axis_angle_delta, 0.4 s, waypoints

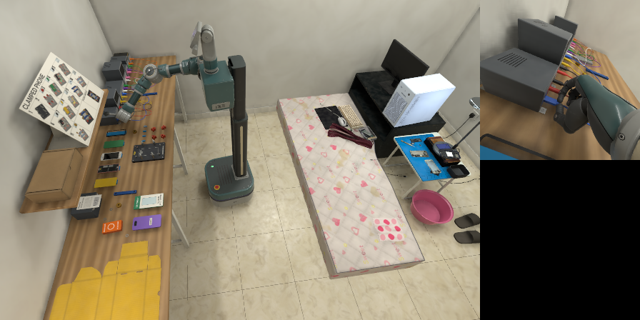R 684 -245 25, 32 -23 -92, -13 -97 20, 0, tips 17 38 106, 21 54 109, 6 43 68, -10 41 61, -21 40 55. Base. Camera 191 1244 1305, -14 -59 -80, -97 24 -1

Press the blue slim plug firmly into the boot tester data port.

position: 0.8 0.0 0.2; rotation: -0.04 -0.17 -0.98 2.2; thumb: 0.1 1.0 -0.5; index: 0.0 -1.1 -0.7; middle: 0.0 0.0 -0.1; ring: 0.0 0.1 -0.1; little: 0.0 0.0 -0.1
base: -0.1 0.0 0.0
